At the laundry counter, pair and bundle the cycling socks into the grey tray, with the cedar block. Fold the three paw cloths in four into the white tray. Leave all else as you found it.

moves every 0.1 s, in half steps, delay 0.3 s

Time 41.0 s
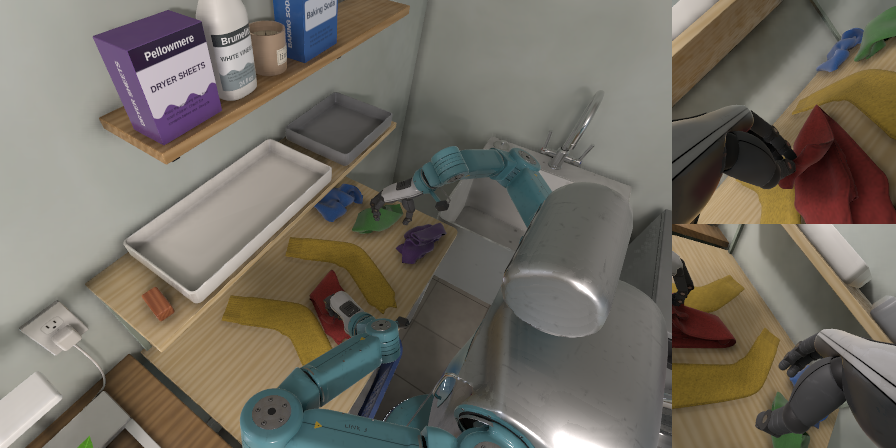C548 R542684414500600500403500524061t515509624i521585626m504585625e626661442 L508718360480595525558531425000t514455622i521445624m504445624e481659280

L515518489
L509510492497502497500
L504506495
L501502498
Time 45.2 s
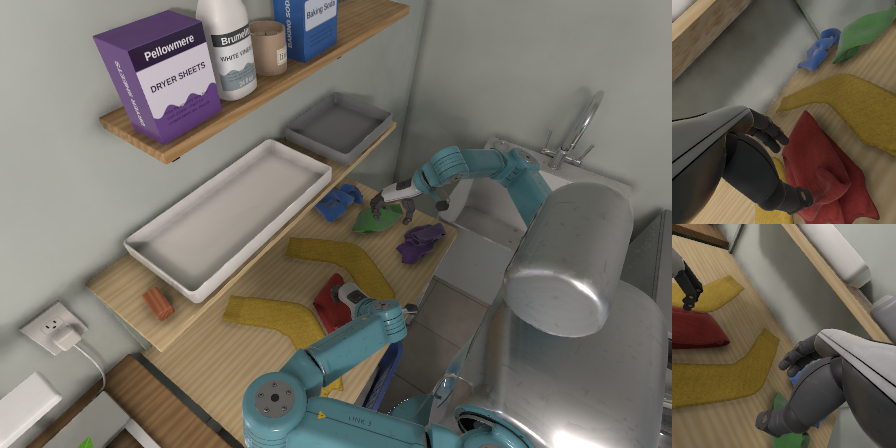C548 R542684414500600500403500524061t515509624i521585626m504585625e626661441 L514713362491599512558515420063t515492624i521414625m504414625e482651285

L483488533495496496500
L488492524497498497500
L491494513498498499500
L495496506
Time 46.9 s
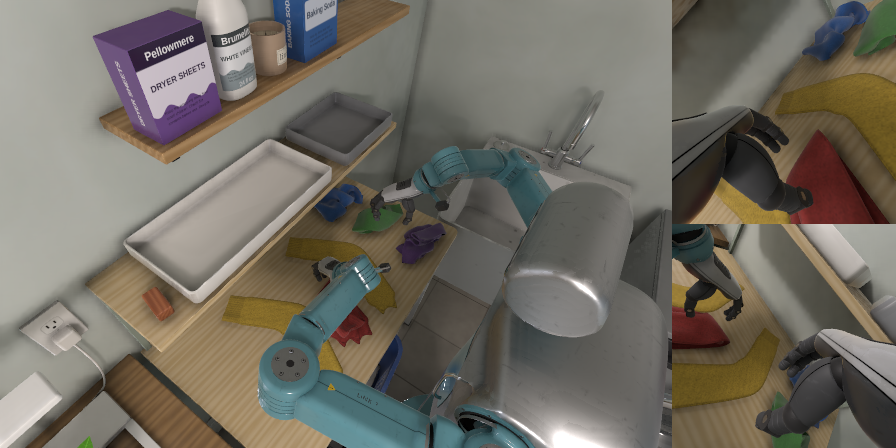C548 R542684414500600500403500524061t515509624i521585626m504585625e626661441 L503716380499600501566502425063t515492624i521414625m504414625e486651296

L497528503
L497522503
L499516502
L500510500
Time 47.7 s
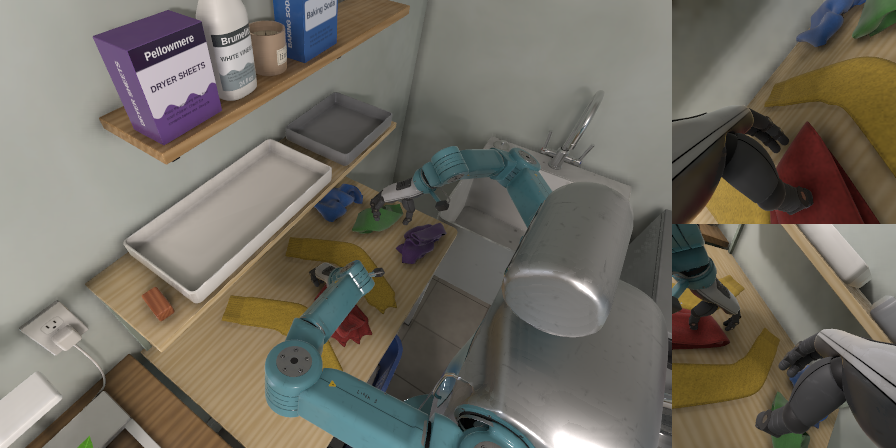C548 R542684414500600500403500524061t515509624i521585626m504585625e626661441 L501726382500600500567500425063t515492624i521414625m504414625e487658299

hold
L498502499
L498504499
L500506500
L500506500
L500506500
L500506500
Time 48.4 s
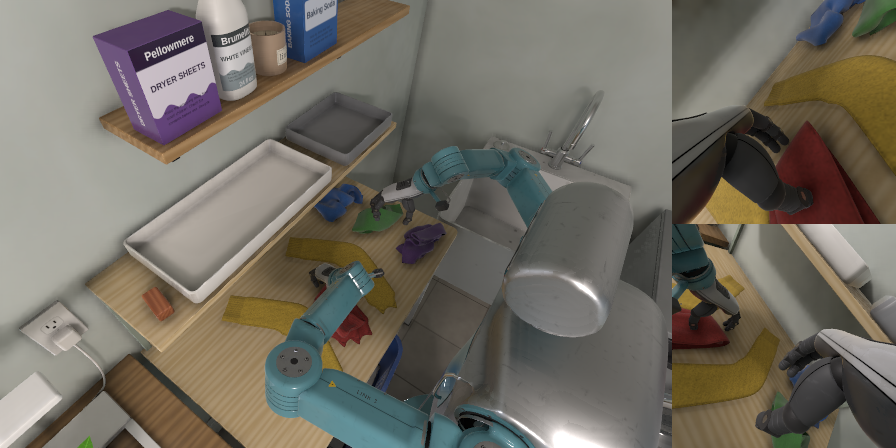C548 R542684414500600500403500524061t515509624i521585626m504585625e626661441 L501727382500600500567500426063t515492624i521414625m504414625e487659299

L500506500
L500506500
L500506500
L500506500
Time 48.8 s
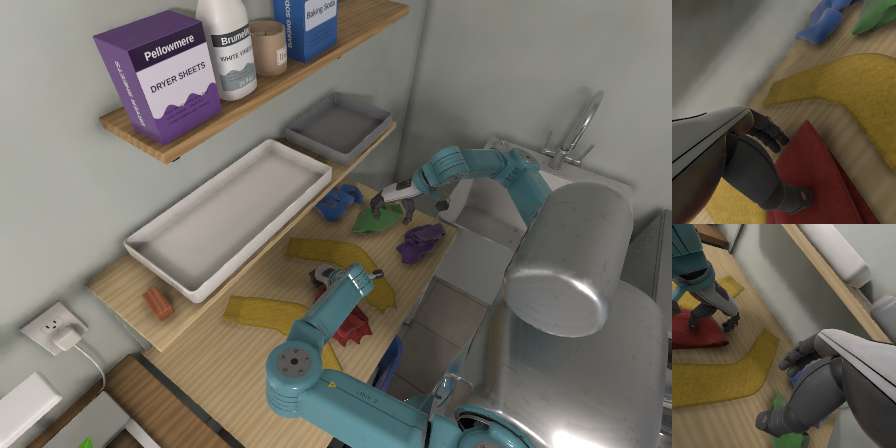C548 R542684414500600500403500524061t515509624i521585626m504585625e626661441 L501728382500600500567500426063t515492624i521414625m504414625e488659299

L500506500
hold
L500504500
hold
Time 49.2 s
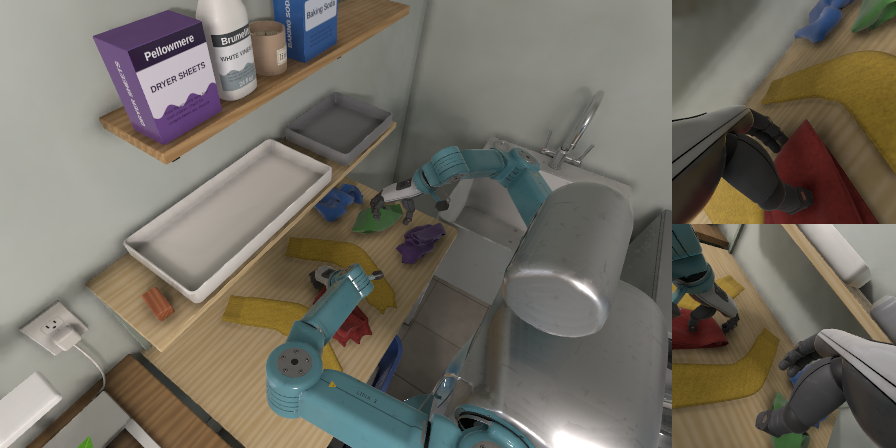C548 R542684414500600500403500524061t515509624i521585626m504585625e626661441 L501729382500600500567500426063t515492624i521414625m504414625e488660300

L501504498
Lt500497500i500502500m500501500
L500506500t500492500i500505500m500502500
Lt500496500m500505500
L500504500t501491500i500505500m500503500
Lt501498500i500501500
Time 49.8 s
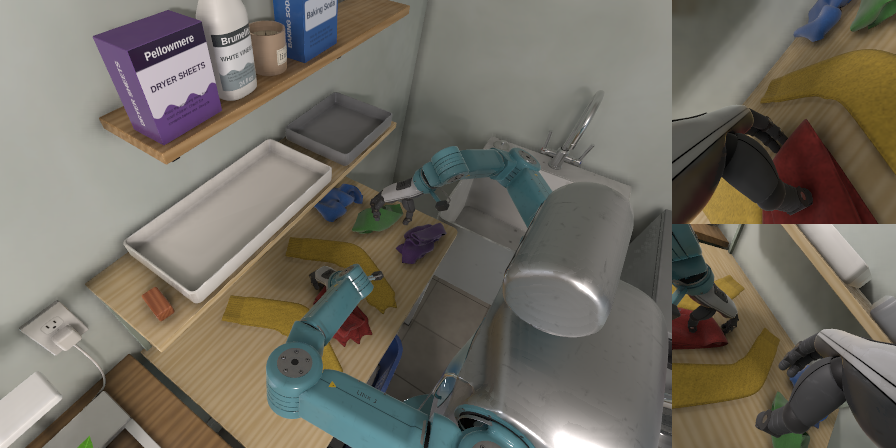C548 R542684414500600500403500524061t515509624i521585626m504585625e626661441 L501730382500600500567500426062t515491624i521415625m504415625e488660300

Lt501494500i500504500m500502500
Lt501487499i499508499m500505499
Lt502478497i499514498m500508499
Lt503467492i499520496m500511498
Lt502475494m500510498
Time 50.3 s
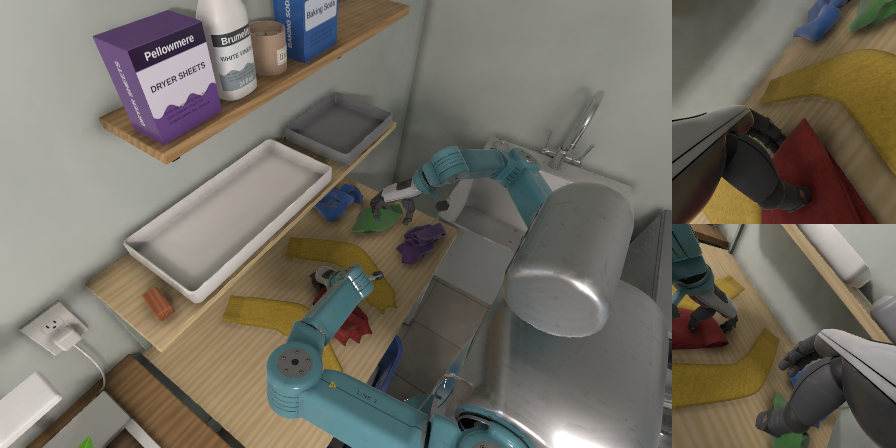C548 R542684414500600500403500524061t515509624i521585626m504585625e626661441 L501730382500600500567500425055t515489624i521420625m504418625e488661300

Lt501487497i500509499m500508499
L500502500t500500501i500503500
L500504500t500503502i500502501m500503501
Lt499504502i500501501
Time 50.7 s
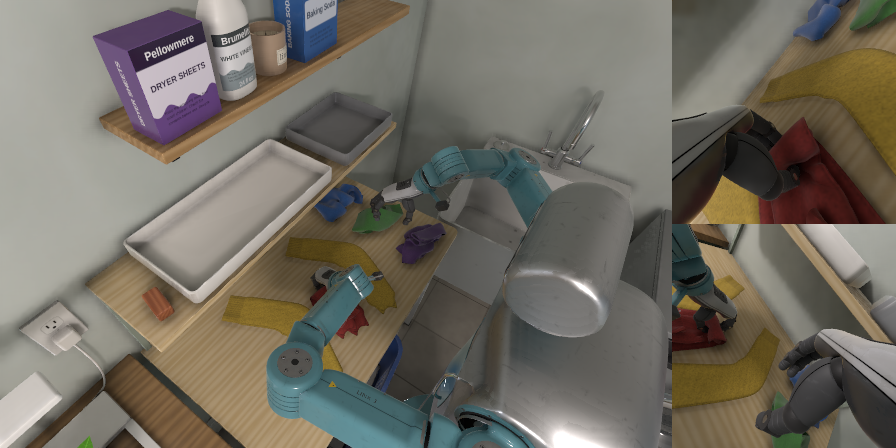C548 R542684414500600500403500524061t515509624i521585626m504585625e626661441 L501730382500600500567500426013t517462620i520438622m504430623e488661300

L500506500t499505502i500500501m500501501
Lt499505502m500501501
Lt499505502i501500501
Lt499508502i501497500m500498500
Lt499511502i500493500m500496500
L501506498t499512502i500492500m500495500
Lt499513502
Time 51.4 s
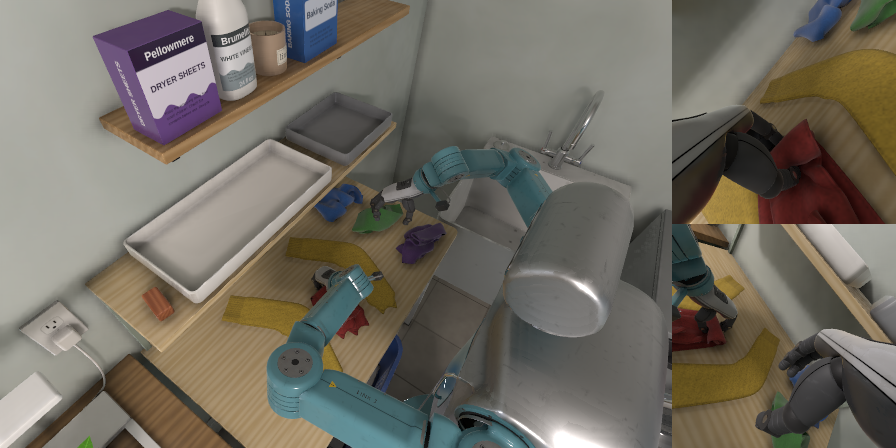C548 R542684414500600500403500524061t515509624i521585626m504585625e626661441 L501730383500600500567501426015t516465622i521437625m504434625e488661300

L500506497t500513502
Lt500512502
L501506498t500511501
L501506498t500502501
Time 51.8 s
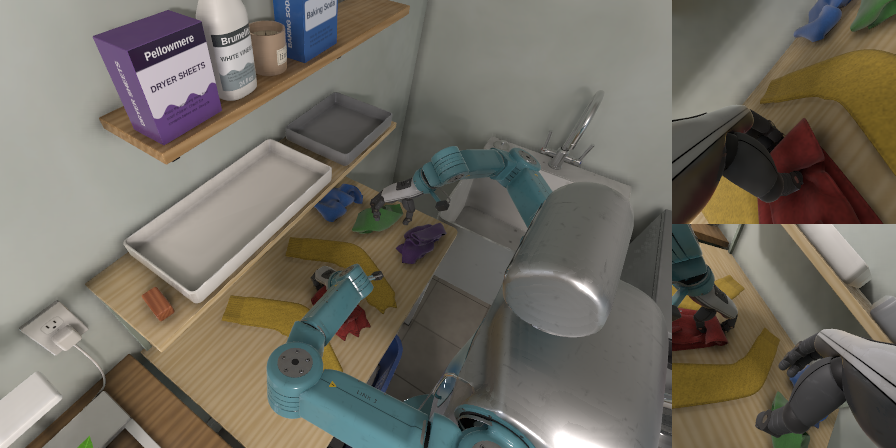C548 R542684414500600500403500524061t515509624i521585626m504585625e626661441 L501730383500600500567500426028t515472623i521429625m504429625e488661300

Lt500492499i500504499m500502499
Lt501483497i500509498m500505499
Lt502476493i499514496m501507498
L498504499t503473490i499517495m501509497
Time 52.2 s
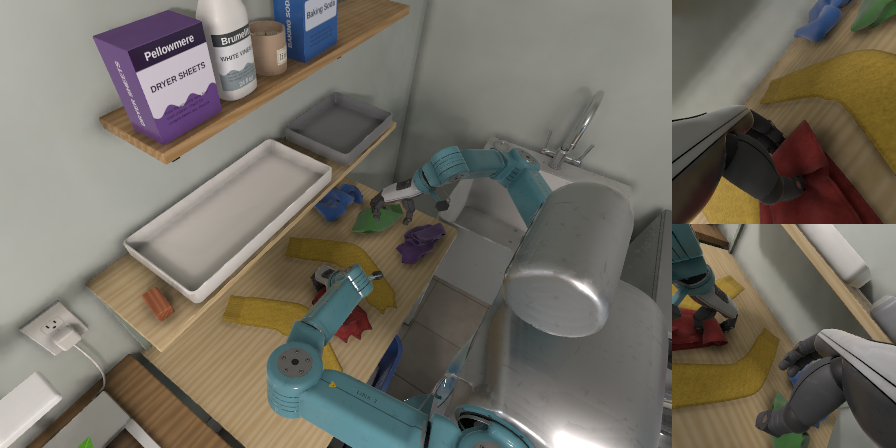C548 R542684414500600500403500524061t515509624i521585626m504585625e626661441 L501730383500600500567500426033t515477624i521429625m504429625e488661300

L500502500t502482493i499512497m500508498
L500502500t502488496i500508498m500505499
L500504500t501494499i500505500m500502501
L500506500t501500501i500501501m500500501
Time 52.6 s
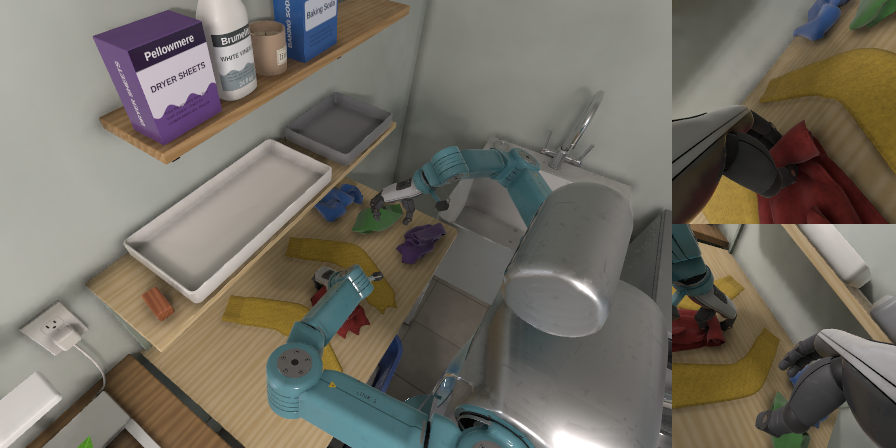C548 R542684414500600500403500524061t515509624i521585626m504585625e626661441 L501730382500600500567500426008t515460621i520439623m505436623e488661300

Lt500507503i500497502m500499502
L500506500t500507503
Lt500506502
hold
Lt500506501
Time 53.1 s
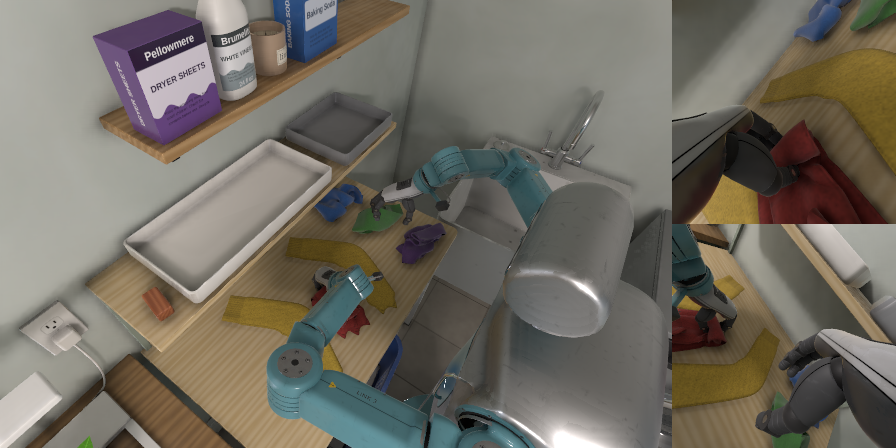C548 R542684414500600500403500524061t515509624i521585626m504585625e626661441 L501730382500600500567501426013t515463623i521436625m504435625e488661300

L501506498t500503501i500502499
Lt500498500i500505499m500503499
Lt501492498i500508498m500505498
Lt501488496i500511497m500506498
Lt502481492i500514495m500508497
Lt503478491i499515494m500508497
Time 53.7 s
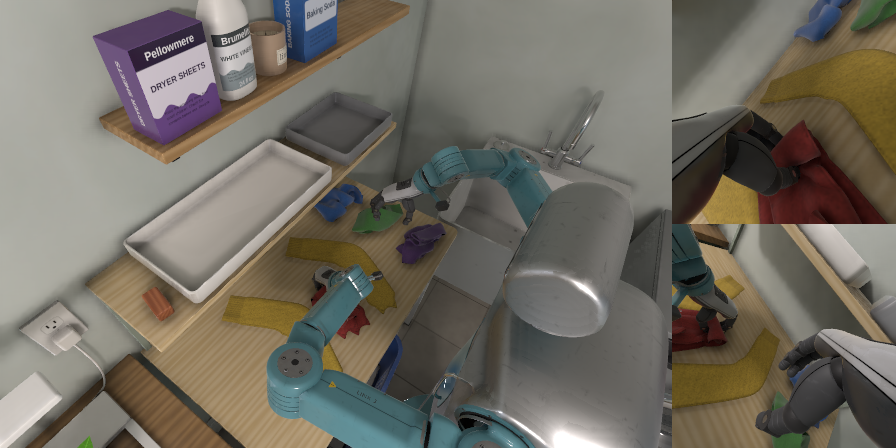C548 R542684414500600500403500524061t515509624i521585626m504585625e626661441 L501730383500600500567500426012t515463623i521437625m504436625e488661300

Lt504472486i499520491m500510495
Lt504472486m501510496
L500506500t504472486m501510496
hold
L500506500i498520492
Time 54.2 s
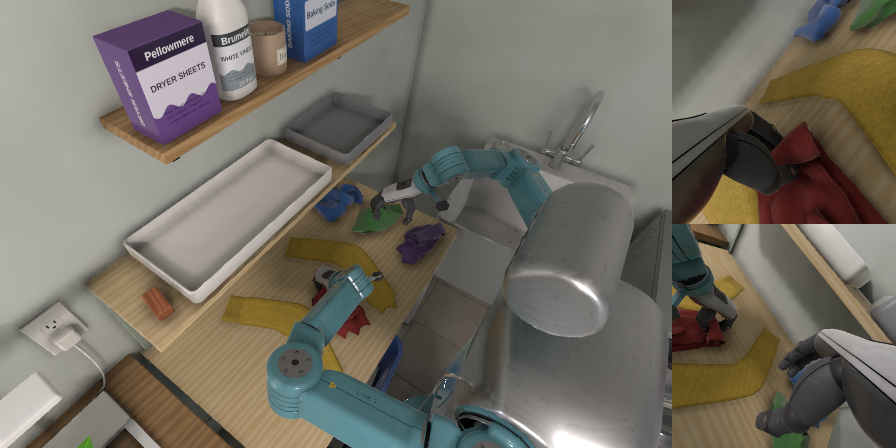C548 R542684414500600500403500524061t515509624i521585626m504585625e626661441 L501730382500600500567500426006t515460622i521440624m504439624e488661300

Lt504472486m500511496
hold
Lt503471486i498521491
Lm500511495
Lt503470485
hold
Lm501512495
hold
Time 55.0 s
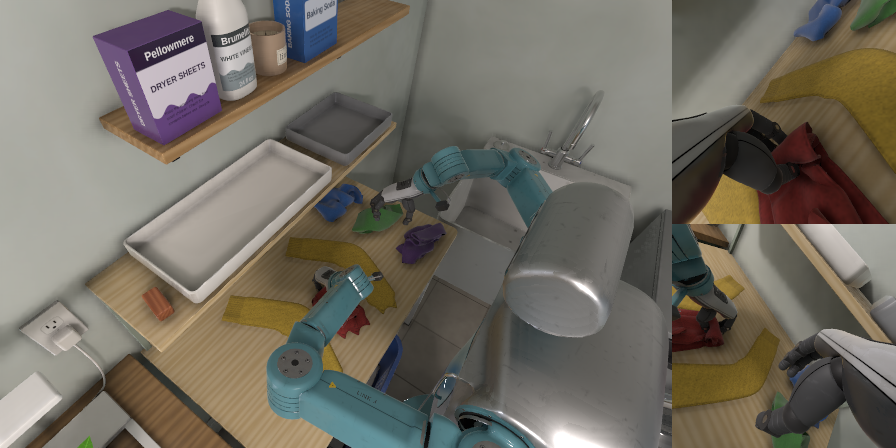C548 R542684414500600500403500524061t515509624i521585626m504585625e626661441 L501730382500600500567500426005t516461623i526442624m504440625e488661300

hold
L501500498502500501500
L504496495505502504500
L506488492509504508500
L508480491514506512500
L509472489517506514500
L510468485517506514500
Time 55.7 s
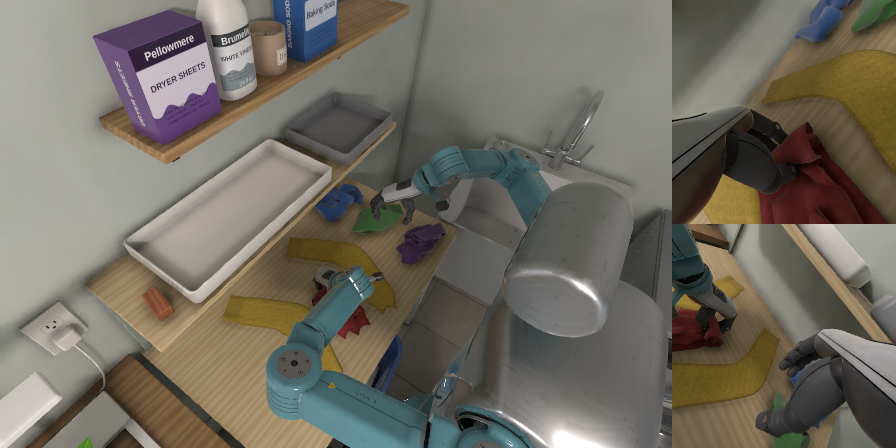C548 R542684414500600500403500524061t515509624i521585626m504585625e626661441 L501730382498600502566502425005t517461623i527442624m505439625e487661299

L513468482517508514500
L518474479518508513500
L521480476515506510500e493498481
L523484473512506510500e494498482
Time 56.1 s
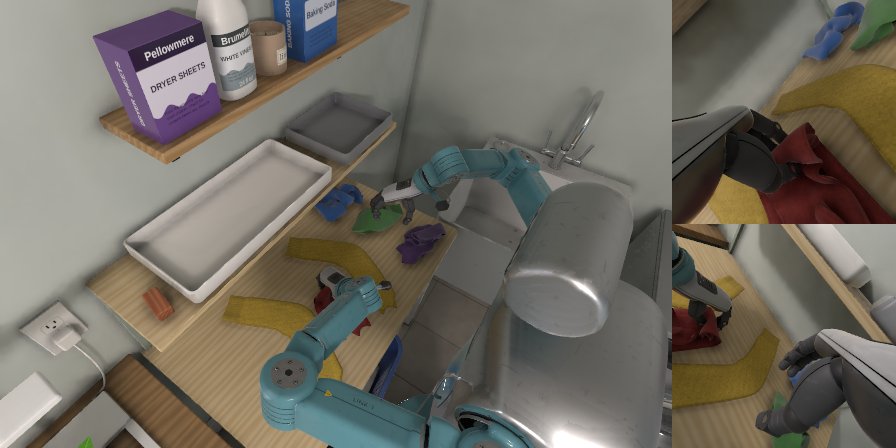C548 R542684414500600500403500524061t515509624i521585626m504585625e626661441 L503724380489599513562517424005t517461623i527442624m505439625e486660295

L523486473511506509500e496502483
L523490470509506508500e496508483
L523498470506506505500e496508486
L522502471505504504500i493520491e498508487
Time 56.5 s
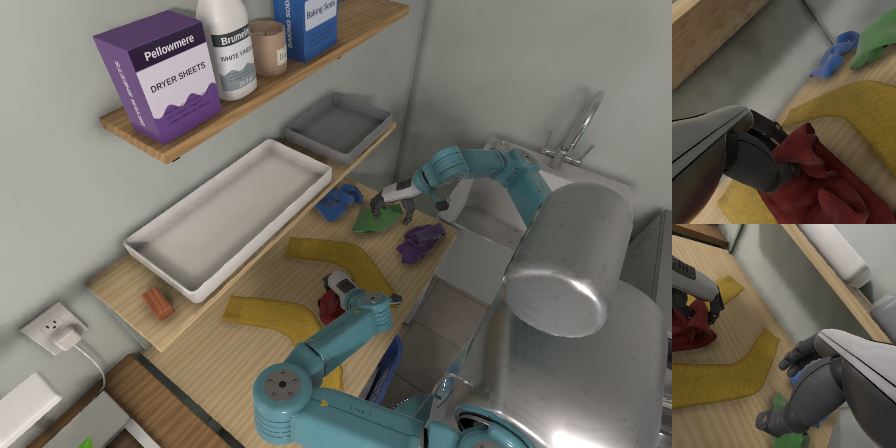C548 R542684414500600500403500524061t515509624i521585626m504585625e626661441 L507719375481595525556531423005t517460623i527442624m505439625e484660290

L520508473500504500500
L520514473497504497500
L519518474495502496500t503470485
L519518474493502496500
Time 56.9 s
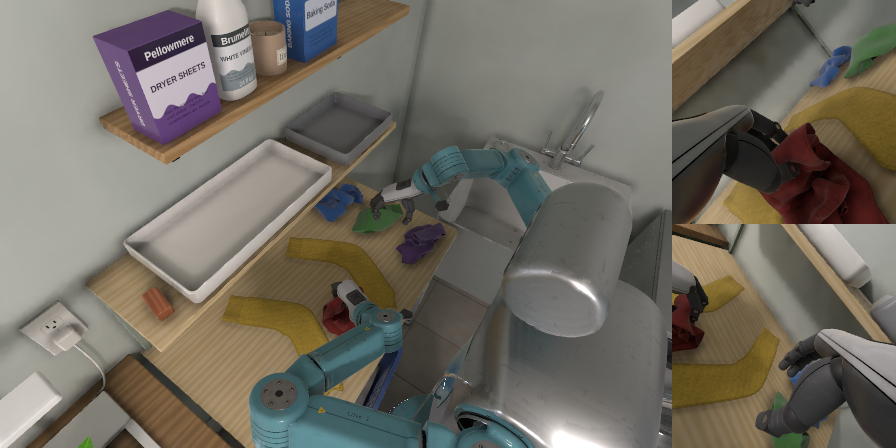C548 R542684414500600500403500524061t515509624i521585626m504585625e626661441 L511718369478592531552538423005t517460623i527442625m505439625e483662286

L518516476493502496500
L514516480493502496500m500513494e498500499
L512512486
L506506492498502499500
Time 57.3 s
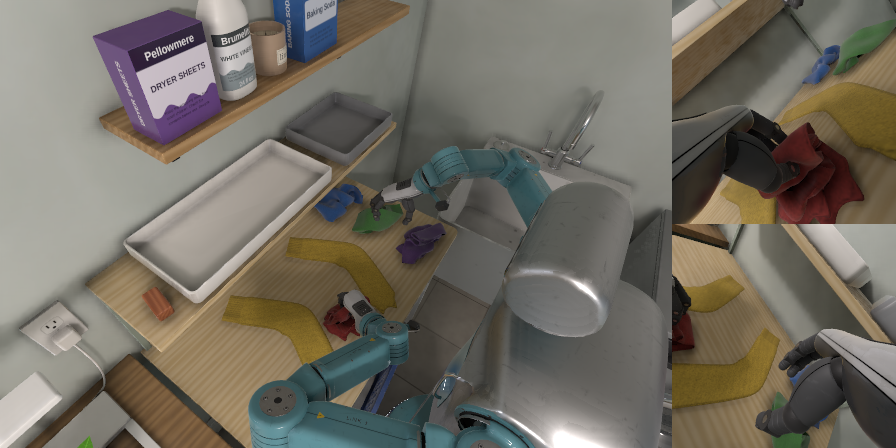C548 R542684414500600500403500524061t515509624i521585626m504585625e626661441 L516721363481594529551535421005t517460623i526441625m505439625e483664284

L504502495t503469484
L501502498
hold
hold
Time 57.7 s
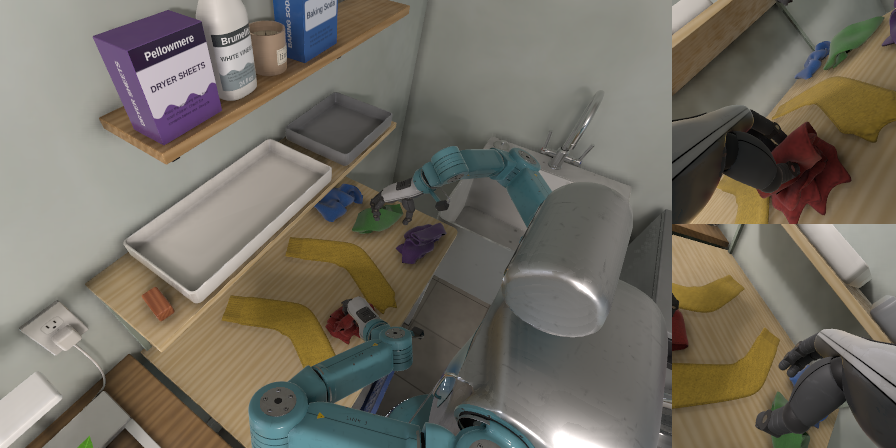C548 R542684414500600500403500524061t515509624i521585626m504585625e626661441 L518723360483595526551531420005t517460623i526441625m505440625e483665284

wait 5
L501500498
L504500495
L505502494
L505504491
L505502491
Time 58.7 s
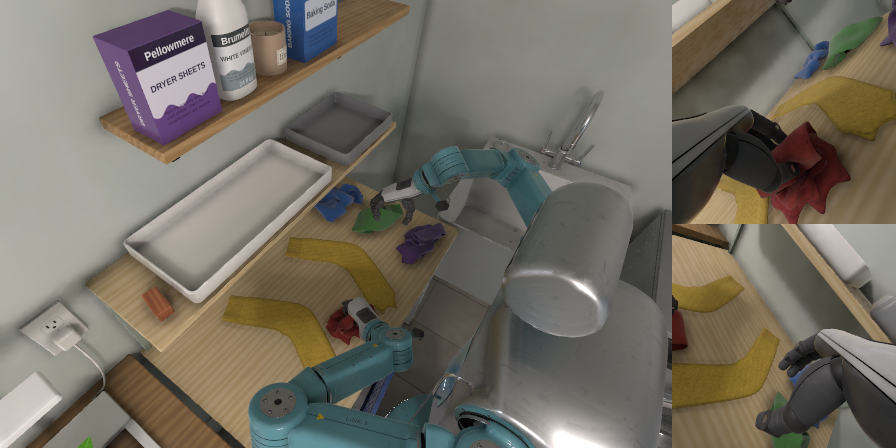C548 R542684414500600500403500524061t515509624i521585626m504585625e626661441 L519723360483595526550531419005t517460623i526441625m505440625e483665284

L504502495
L501502498
hold
hold
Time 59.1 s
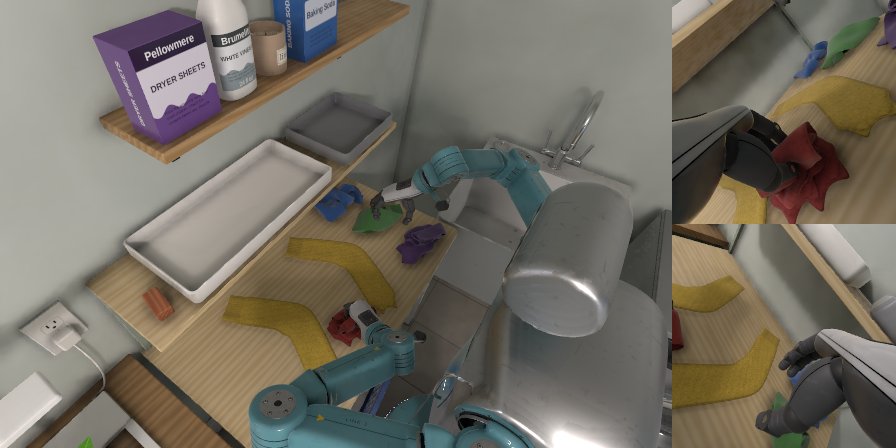C548 R542684414500600500403500524061t515509624i521585626m504585625e626661441 L520724358483595526550531419005t517460623i526441625m505440625e483666284

Lt502474487i494518492m500510495
L500500500501500498500t500494497i495504498m499498499
Lt499518501i498486500m499485500
Lt500527501i499479500m500484500
Lt500528501i499478500m500482500
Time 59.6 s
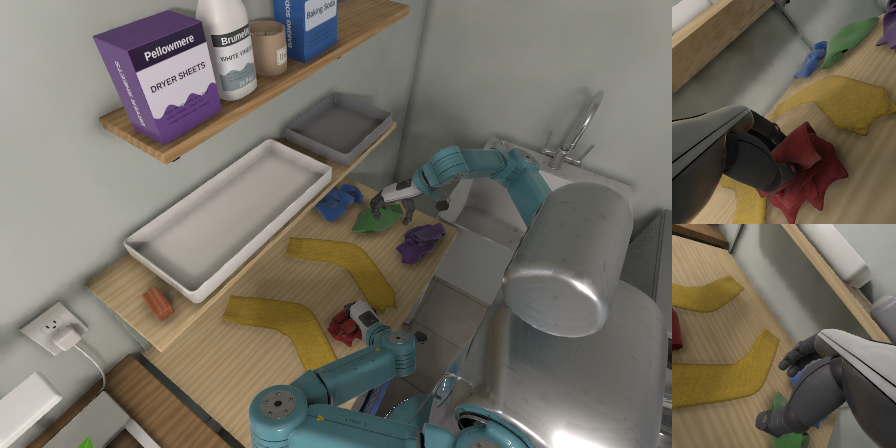C548 R542684414500600500403500524061t515509624i521585626m504585625e626661441 L520724358483595526550531419005t516460623i523441625m505440625e483666284

Lt500516500i499488500m500491500
Lt500505500i500497500
Lt500499500
hold
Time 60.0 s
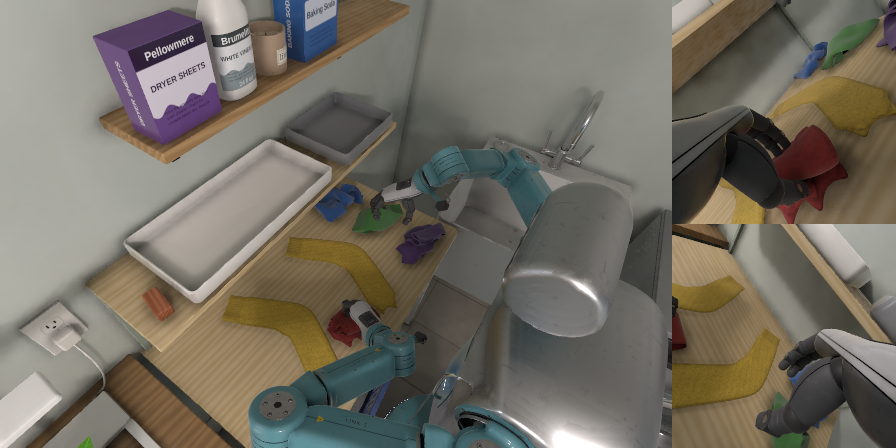C548 R542684414500600500403500524061t515509624i521585626m504585625e626661441 L520724358484595527551531420052t515487624i521419625m504420625e483666283

Li500501500
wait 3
Rt500494500i500506500m500506500 L500496500498500499500
Rt500488500i500511500m500511500 L500492500
Rt500484500i500515500m500516500 L500486500497500500500
Rt500484499i500515499m500516500 L500480500496500499500
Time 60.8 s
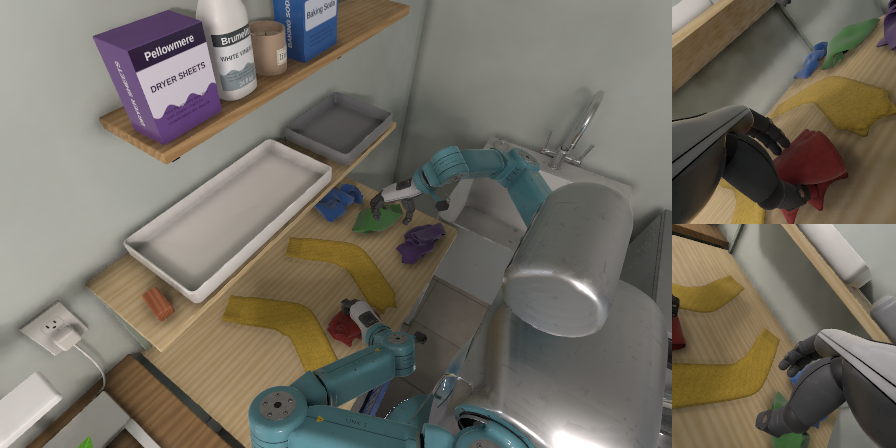C548 R542684414500600500403500524061t515509624i521585626m504585625e626661441 L520724358484595526551531420054t515487624i521419625m504419625e483666283

L502472501495500496500e497470503
Ri500504499 L500466500495500496500
L500462500494500498500
R498500499 L496460499493500496500
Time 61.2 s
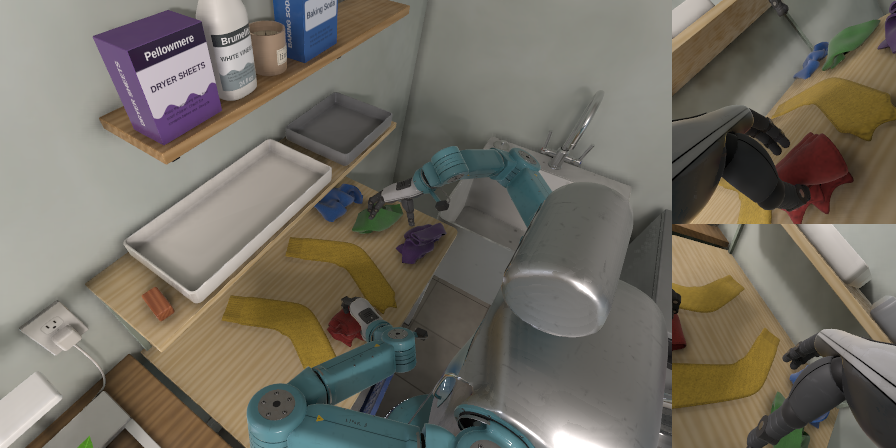C548 R542684414500600500403500524096t515490624i521604625m504604626e626661441 L520721358485596524551528419054t515487624i521419625m504419625e483664283

R497502495 L491462495493500496500
R495502490 L485466490493500496500
R495504485500502500500 L477468483495500496500e494464461
R490504481 L470472477495498496500t500497500i500503500m500503500
